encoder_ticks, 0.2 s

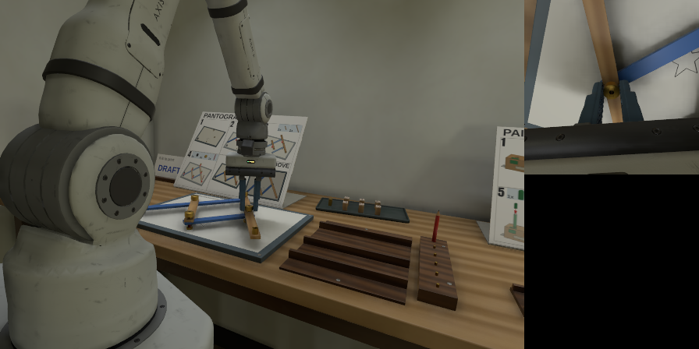R joints -24 19 125 0 37 155, 440 165 833, 0 0 -100, -75 67 0, 19. Torso joints 394. Camera -25 -360 1038, 68 71 -18, 73 -68 5
1780,2260,3467,2047,2464,3816,19,394

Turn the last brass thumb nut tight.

1780,2261,3467,2047,2464,3940,9,394
